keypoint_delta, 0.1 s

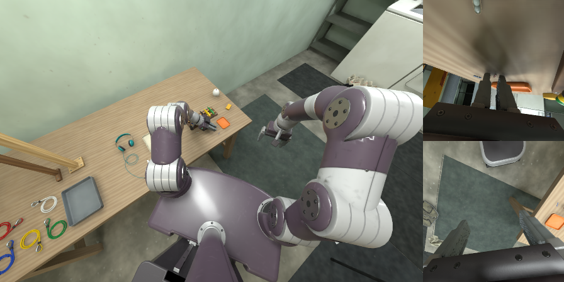R 287 614 316, 0 100 0, -94 0 34, 94. L 20 839 535, 73 68 -1, 1 0 100, 15. Camera 857, 0 89 46, 100 0 0

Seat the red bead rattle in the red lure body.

R500500500 L500501500500500485500500515
